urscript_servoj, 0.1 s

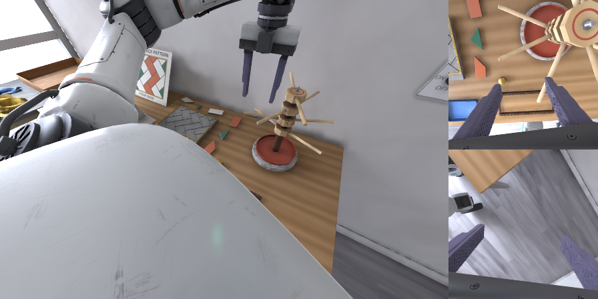R joints 95 42 -73 95 96 -110 -13, 470 -215 290, 0 0 -100, 93 -37 0, 128. L joints 117 57 -98 91 -75 105 62, 461 343 317, -1 0 -100, 46 -89 0, 72. Torso joints 391. Base. Head 53 49. Camera 117 62 557, 40 53 -75, 80 -61 0
servoj([1.6578, 0.7277, -1.2656, 1.6572, 1.6727, -1.9263, -0.2289]) # right
rq_move(0) # right
servoj([2.0414, 1.0035, -1.7102, 1.5936, -1.3037, 1.8297, 1.0876]) # left
rq_move(112) # left
set_torso([0.391])
set_base([0.000, 0.000, 0.0000])
set_head([0.9196, 0.8490])

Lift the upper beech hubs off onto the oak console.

servoj([1.6580, 0.7281, -1.2649, 1.6568, 1.6738, -1.9262, -0.2291]) # right
servoj([2.0154, 0.8129, -1.6777, 1.3413, -1.3217, 1.8482, 0.8002]) # left
set_base([0.000, 0.000, 0.0001])
